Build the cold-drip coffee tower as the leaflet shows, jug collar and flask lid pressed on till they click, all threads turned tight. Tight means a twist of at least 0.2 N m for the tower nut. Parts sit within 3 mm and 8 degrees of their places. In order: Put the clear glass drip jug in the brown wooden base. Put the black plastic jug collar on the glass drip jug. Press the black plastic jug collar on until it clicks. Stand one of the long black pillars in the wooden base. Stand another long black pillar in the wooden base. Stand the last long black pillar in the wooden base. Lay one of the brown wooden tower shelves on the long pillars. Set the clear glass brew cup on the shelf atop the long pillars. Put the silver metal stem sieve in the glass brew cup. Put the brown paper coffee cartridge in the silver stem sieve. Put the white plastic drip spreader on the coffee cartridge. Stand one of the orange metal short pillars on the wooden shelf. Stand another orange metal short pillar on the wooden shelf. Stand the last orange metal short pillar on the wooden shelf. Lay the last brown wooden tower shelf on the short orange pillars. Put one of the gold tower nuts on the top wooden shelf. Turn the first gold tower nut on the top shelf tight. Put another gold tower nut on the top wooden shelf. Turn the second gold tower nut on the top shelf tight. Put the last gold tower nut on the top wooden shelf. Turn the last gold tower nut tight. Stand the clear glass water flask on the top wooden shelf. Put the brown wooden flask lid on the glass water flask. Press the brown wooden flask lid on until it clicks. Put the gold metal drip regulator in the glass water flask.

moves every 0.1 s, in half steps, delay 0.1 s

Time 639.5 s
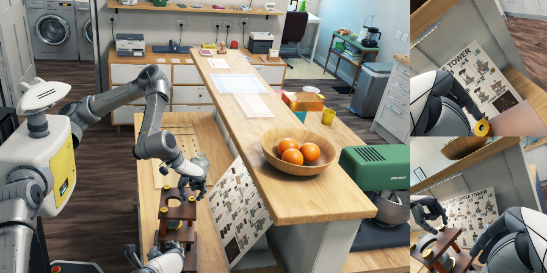C530 R484698431472550582595500532019t516533634i525569635m506568635r489569631e400716374 L503701492499600499403499477017t515473634i517426635m507453579r489456571e459631576

L498500502504436499500
hold
L497498504502496498500
L497498506
hold
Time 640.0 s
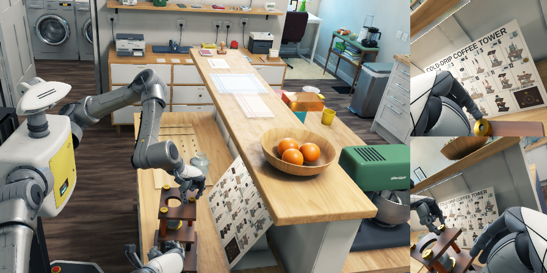C530 R484698431472550582595500532019t516533634i525569635m506568635r489569631e400716374 L503702492500600500418500442017t515473634i517426635m507453579r489457571e456630562

Lt500499500i500501500
Lt501496500i500504500
L497498504500502500500
L497498504500504500500t501496500i500504500
Lt501497500i500501500
